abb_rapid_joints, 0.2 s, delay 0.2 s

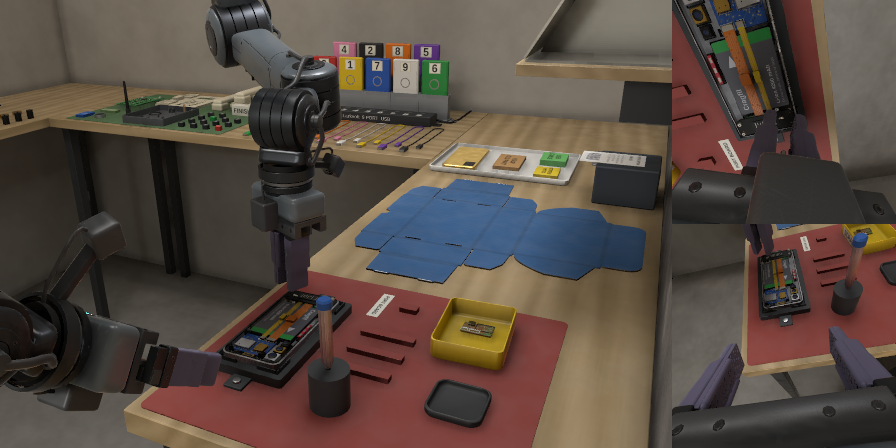R joints -11 40 -13 86 -72 7 168, 272 -216 103, 0 82 -57, 100 0 -1, 90. L joints -7 13 -37 98 -48 -81 -28, 247 56 54, -1 -1 -100, -91 42 0, 18. Torso joints 707. Base. Camera 641 -583 426, -42 83 -37, 89 45 -2
T_ROB_R: MoveAbsJ [-10.6,39.9,-12.6,85.8,-72.0,6.5,168.1], vmax, fine, tool0;
T_ROB_R: g_MoveTo 89.7;
T_ROB_L: MoveAbsJ [-7.3,12.9,-37.0,97.8,-48.3,-81.4,-28.1], vmax, fine, tool0;
T_ROB_L: g_MoveTo 17.9;
Set_torso [707.3];
Set_base [0.0,0.0,0.0];

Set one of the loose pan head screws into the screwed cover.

T_ROB_L: MoveAbsJ [-0.9,14.8,-42.3,95.6,-65.8,-77.8,-41.0], vmax, fine, tool0;
Set_base [-0.1,0.2,0.0];
